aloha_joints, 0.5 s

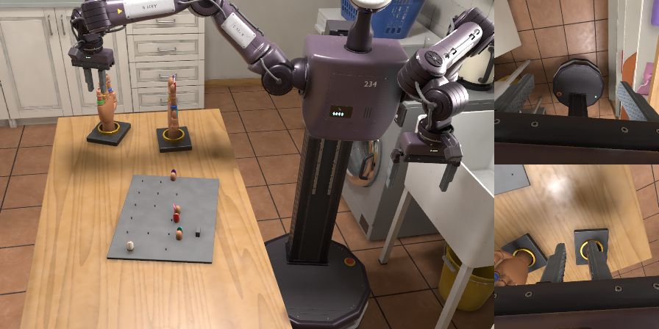R joints 10 137 -72 62 -65 66 50, 74 -764 1133, 0 0 -100, -15 -99 0, 28. L joints 143 -1 -135 68 -77 64 143, 539 61 1183, 0 0 -100, 0 -100 0, 110. Torso joints 705. Base. Camera 1379 -353 1829, -81 3 -59, 0 100 6
[2.492, -0.011, -2.348, 1.181, -1.348, 1.119, 2.501, 1.00, 0.177, 2.384, -1.258, 1.076, -1.129, 1.143, 0.875, 0.25, 0.705, 0.000, 0.000, 0.000]

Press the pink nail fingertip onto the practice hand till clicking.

[2.493, -0.010, -2.347, 1.183, -1.348, 1.119, 2.502, 1.00, 0.230, 2.418, -0.932, 1.346, -1.216, 0.928, 1.105, 0.25, 0.705, 0.000, 0.000, 0.000]
